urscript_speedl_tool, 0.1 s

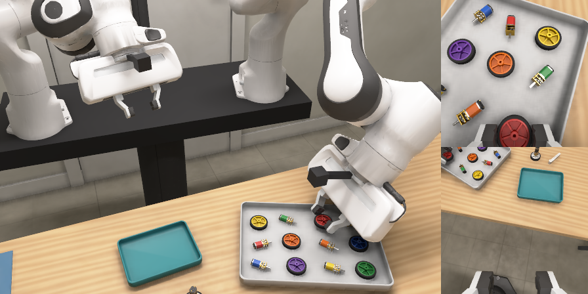R -155 425 692, 32 79 -52, -85 0 -52, 40. L 193 569 536, -58 79 -21, -34 0 94, 33. Camera 596, 0 60 80, 100 0 0

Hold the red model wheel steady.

speedl(in_tool([0.000, 0.000, 0.000, 0.00, 0.00, 0.00]), a=5) # right
rq_move(128) # right
speedl(in_tool([-0.002, 0.003, 0.000, -0.44, 0.00, 0.56]), a=5) # left
rq_move(255) # left
